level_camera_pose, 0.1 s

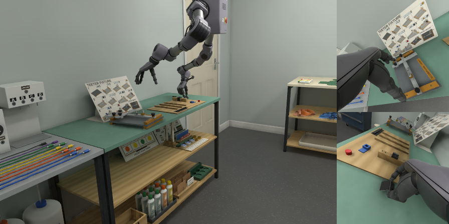R 131 512 2458, 20 97 -12, -65 4 -76, 12, tips 14 28 124, 22 65 125, 5 44 72, -11 40 63, -27 38 57. L -143 263 1736, 0 100 0, 93 0 -37, 96, tips 15 12 123, 26 -105 124, 5 -106 125, -16 -106 122, -40 -102 103. Base. Camera 541, -1 26 97, 100 4 0
R533628865520597488435504424012t500500500i500500500m500500500r500500500l500500500 L464566684500600500593500463096t500500500i500500500m500500500r500500500l500500500 B500500500

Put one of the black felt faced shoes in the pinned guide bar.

R532619865516598490433503426000t501509498i499491498m500500498r500500497l500500499
